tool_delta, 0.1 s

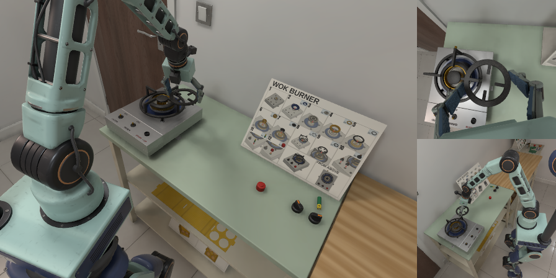R -55 550 836, 10 94 33, 96 0 -29, 115. Base. Camera 739, 5 68 73, 100 -7 0

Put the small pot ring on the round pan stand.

R519449499501500497491 B500500500
